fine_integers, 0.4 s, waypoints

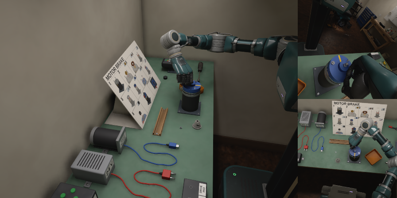R 499 -39 141, 0 0 -100, -71 70 0, 0, tips 18 36 107, 19 57 109, 6 43 73, -10 40 66, -21 39 59. Base. Camera 422 813 682, 23 -77 -59, -96 -26 -4
49866,-3905,14104,12131,-28963,-43,0,1815,3584,10723,1862,5715,10879,613,4293,7348,-989,4015,6583,-2109,3937,5909,0,0,0

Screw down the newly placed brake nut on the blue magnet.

49881,-4034,14059,6749,-30627,131,0,1919,4769,9858,2065,4629,10132,615,4294,7061,-989,4015,6283,-2012,3938,5591,11,5,3
